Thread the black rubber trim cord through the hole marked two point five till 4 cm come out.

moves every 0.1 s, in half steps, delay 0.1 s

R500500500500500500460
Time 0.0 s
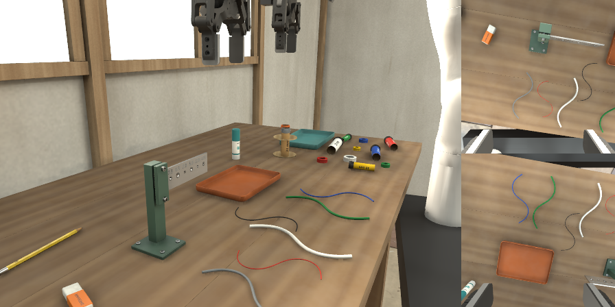C515 R526503446500600500463500407085e603426462 L495507379500600500537500593085e535429311

R502516490500508500460
R501538476500522500460
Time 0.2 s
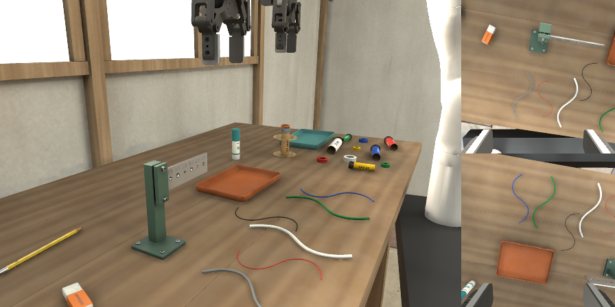C515 R526504445500600500461500408085e603426461 L495507379500600500537500593085e535429311

R503558462500534500500e497498482
R504570454500542500500e497498470
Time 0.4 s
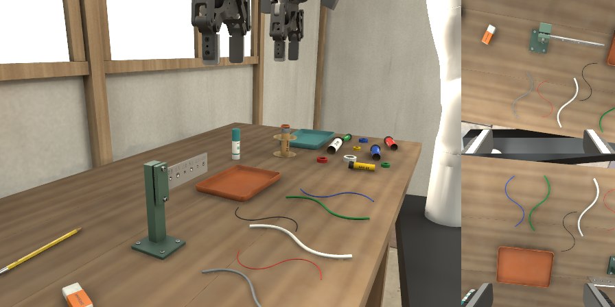C515 R526509442500600500453500412084e602426461 L495507379500600500537500593085e535429311

R506576450500544502460e497498462
R506576452500544502460e495498460
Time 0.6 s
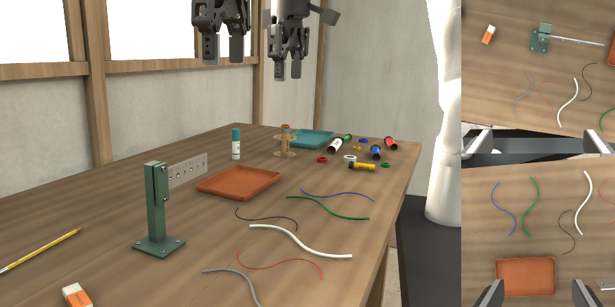C515 R526520436501600500435501424053e601426456 L495507379500600500537500593085e535429311

R504574454500544502461e491500460
R504576454500546502500e486502458
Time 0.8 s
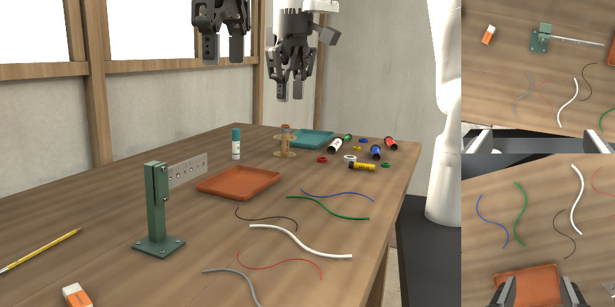C515 R527526432501600500426501433045e600426454 L495507379500600500537500593085e535429311

R504578454498548502500e484504455
R504580456498548502500e480508451
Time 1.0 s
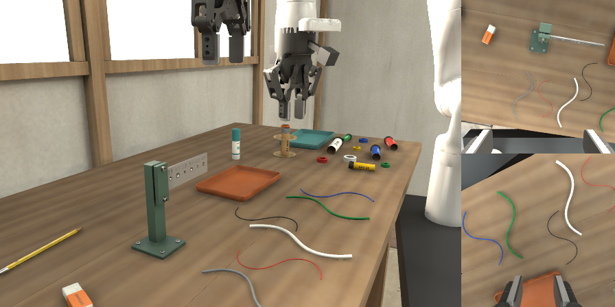C515 R527534427501600500415501447025e598427449 L495507379500600500537500593085e535429311

R504588456500546502500e474512443
R504600456500544502500e466516437
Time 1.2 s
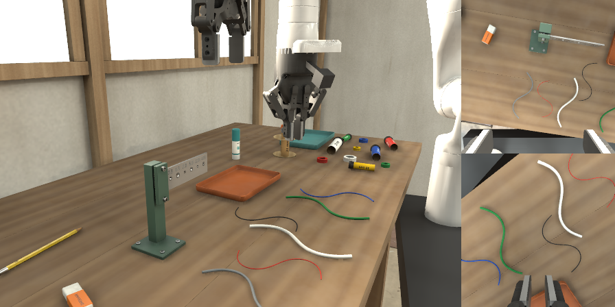C515 R528546421501600500405501468014e593429440 L495507379500600500537500593085e535429311

R505608460500544502500e456522442
R505612464500548502500e448528448
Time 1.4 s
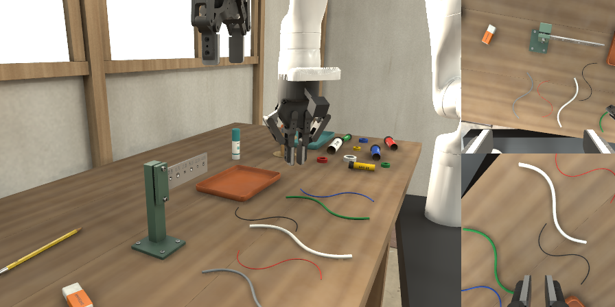C515 R528555417501600500402501480014e591430437 L495507379500600500537500593085e535429311

R503596470500542502500e452528454
R501572478498532502500e465524463
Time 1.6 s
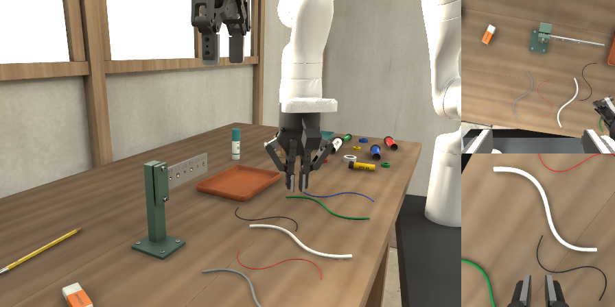C515 R529567413501600501400501498014e585433431 L495507379500600500537500593085e535429311

R500540488498518502500e481514481
R502518494
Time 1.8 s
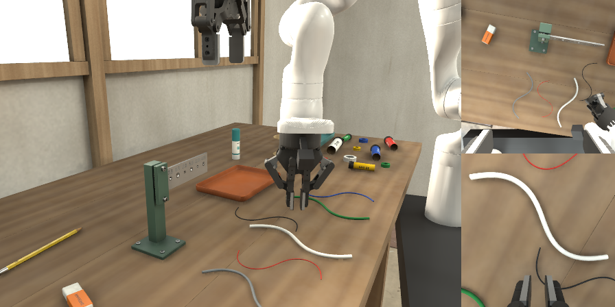C515 R529574411500600500400500508014e581436426 L495507379500600500537500593085e535429311

hold
hold
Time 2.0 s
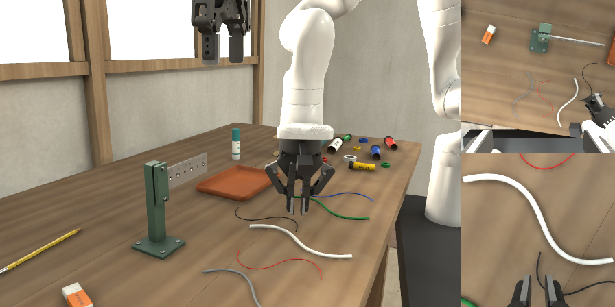C515 R529575411500600500400500509014e580437425 L495507379500600500537500593085e535429311

R500500500
R500514500500502500500
R502528500
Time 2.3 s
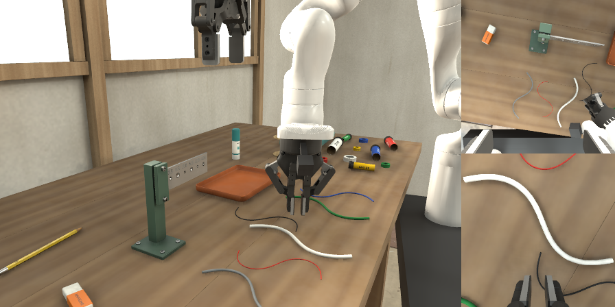C515 R529575411500600500400500509014e579437425 L495507379500600500537500593085e535429311

R502532500
R500526500
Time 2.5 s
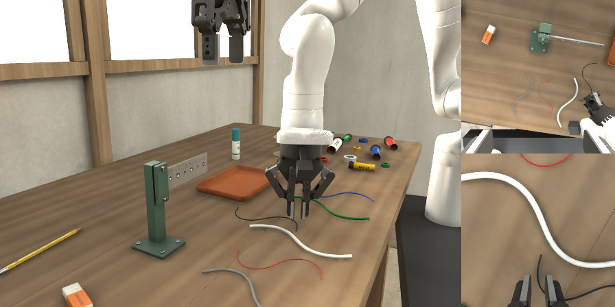C515 R529579411500600500400500510014e577439424 L495507379500600500537500593085e535429311

R500520500
R502514500
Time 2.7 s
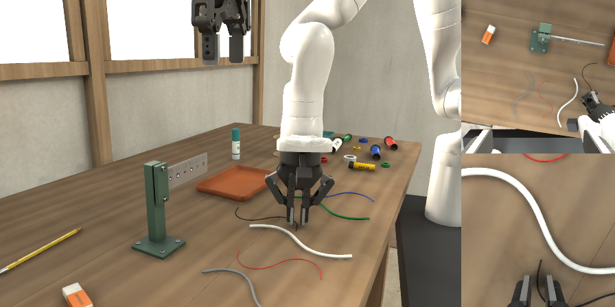C515 R529581411500600500401500510014e576439424 L495507379500600500537500593085e535429311

hold
R502510500500500500493
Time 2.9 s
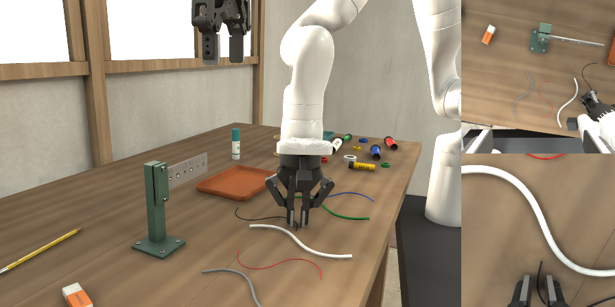C515 R529581411500600500401500510014e576439424 L495507379500600500537500593085e535429311

R502510500500500500493
R502510500500500500493
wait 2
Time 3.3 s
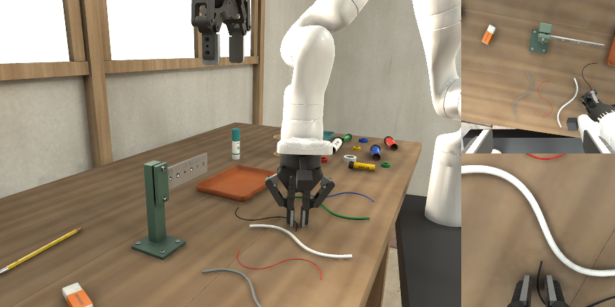C515 R529581411500600500401500510008e576439424 L495507379500600500537500593085e535429311

R498510500500500500494
hold
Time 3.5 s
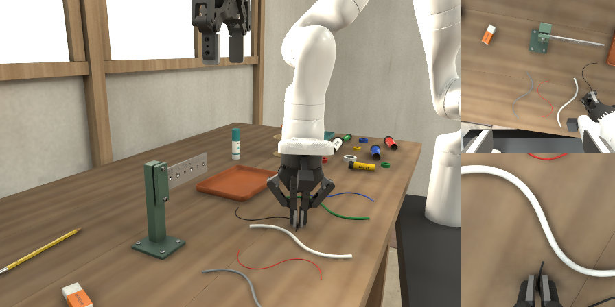C515 R529581411500600500400500510005e576439424 L495507379500600500537500593085e535429311

hold
hold
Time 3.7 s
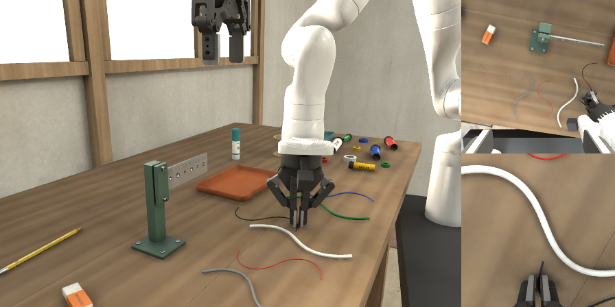C515 R529581411500600500400500510005e576439424 L495507379500600500537500593085e535429311

R498510502
hold
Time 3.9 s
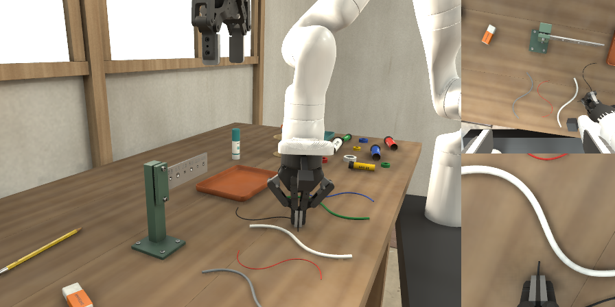C515 R529581411500600500401500510000e576439424 L495507379500600500537500593085e535429311

hold
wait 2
R498492502500510500500 L492508490504504504500
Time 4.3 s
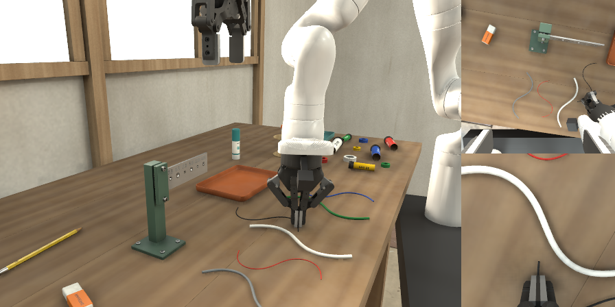C515 R529581411500600500401500510000e576439424 L495507379500600500537500593085e535429311

R494472500500524500500 L483516481506508508500
R484452495498540502500 L475522477510512512500
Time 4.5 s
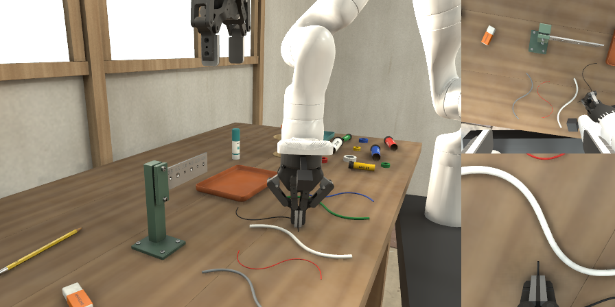C515 R529581411500600500401500513000e576439423 L494507378499600501538499593085e536428310

R476450493498552502500e529490483 L471524481513516516500
R470452491498556502500e523494477 L469526481515518515500
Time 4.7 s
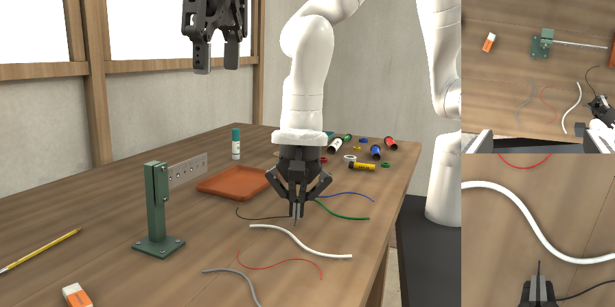C515 R528576411499600500404500527000e579437424 L491510376495600505542498591085e539427306

R470456489498558500500e515498481 L471526485515518515500
R466458491496558502500e509500486 L472526487515516515500
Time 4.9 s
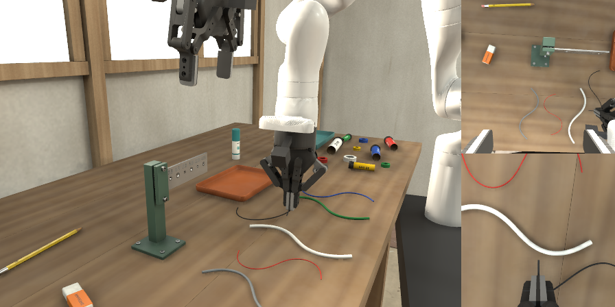C515 R524569410498600499415499552000e583437420 L487514373489599512550495587085e545425301

R464464489496556502500 L472526489515516515500
R462466489498554502500 L472526489515514515500
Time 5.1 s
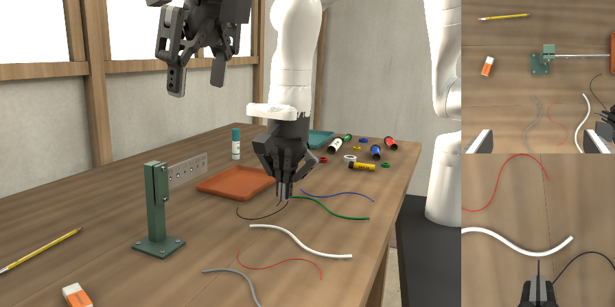C515 R521566409498600498425500566000e583437420 L485516372485598516554494584085e546425300

R470476491500544502500 L478520493510512512500
R476486495500532502500 L484512495508508510500e505500482
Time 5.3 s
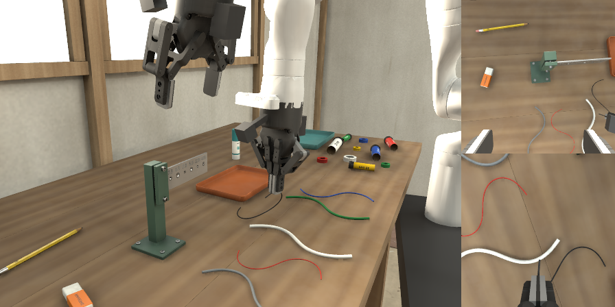C515 R516561407496600498444500583000e584437417 L481520371480595523560493580085e550424297

R480492497500526502500 L488512498506506508500e495500476
R480490495498526502500e501508478 L488516496504506506500e483502473
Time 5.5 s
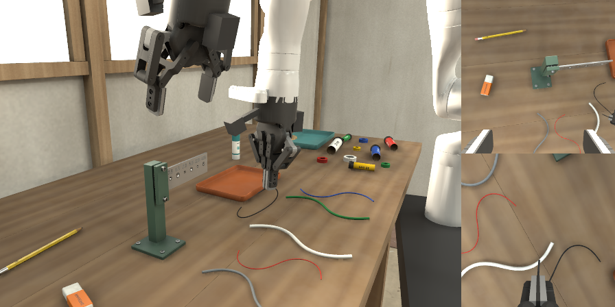C515 R514560407495600498451499587000e583438416 L480520371479594526562493578085e550424296

R480488495498526502500e503510470 L488514498506508508500e479504467
R472488491500534504500e502518456 L482516499508510510500e474506457
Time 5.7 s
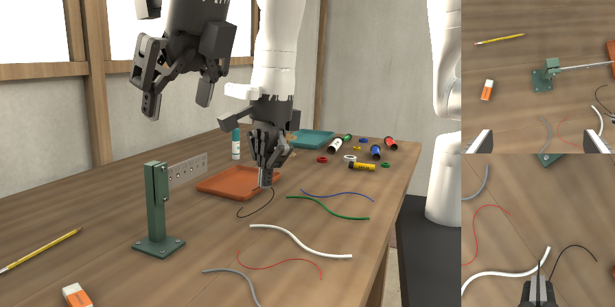C515 R512559407494600498461499592000e583439414 L479522370477593528564493576085e548425293

R460488489500546506500e502530436 L476522501512514512500e464510449
R452488488500556508500e497544420 L470526503514516513500e456516442
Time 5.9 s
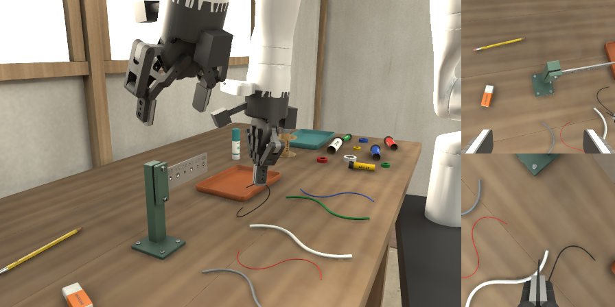C515 R508557405492600499477499597000e584442405 L476524370474591533569493572085e543426286

R441488486500564508500e489560410 L470528507515518517500e450520442
R439490484500566508500e481574407 L470530509515518517500e448524446
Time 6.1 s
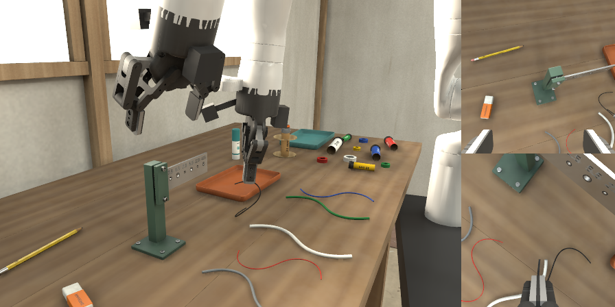C515 R504556405490599500494499600000e584445401 L473527370472588538572493569085e540427282

R439492486502564508500e475584413 L472530511517518515500e448526454
R444492488502558508500e469584427 L474528513515518515500e451526460
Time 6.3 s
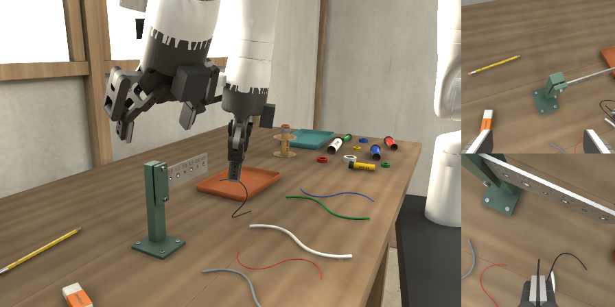C515 R495555403487599504525499597000e580457386 L469531372469583546578495562085e531431274

R450496496500540506500e465564459 L470530513515516517500e447528466
R456500508500524502500 L471530517515516517500e445530474
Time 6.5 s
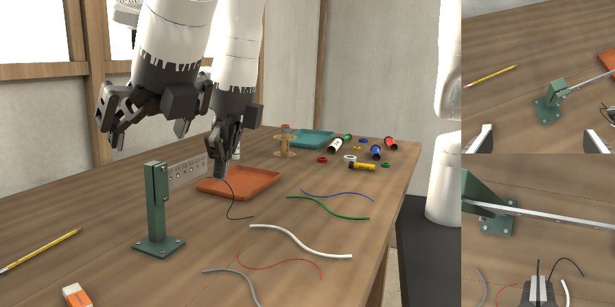C515 R489553401485599508544499590000e577465381 L466534373468579553583497556085e525434270

R466502513 L479524521512514514500
R478502511 L489516520508510510500
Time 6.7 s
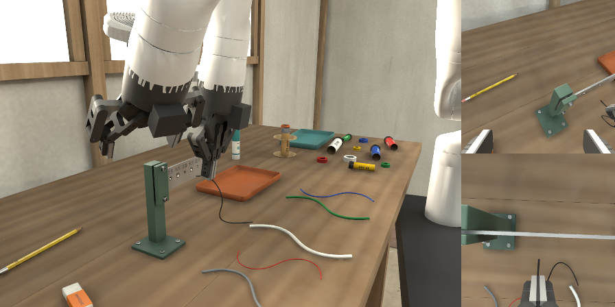C515 R485553402486599509551499586000e573467382 L463537375466573559586499551085e520437268

R490500506498500502500 L496510512
hold
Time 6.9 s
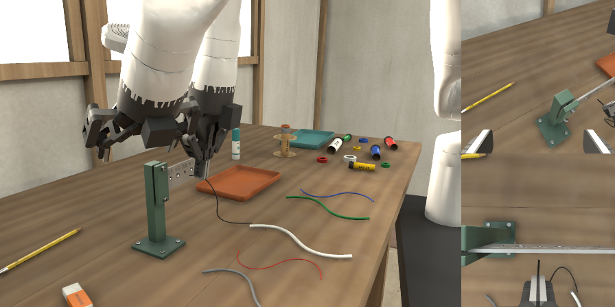C515 R483554403486599509551499586000e572467382 L462538377466571562588500548085e518438269

L500500500500500500500
hold
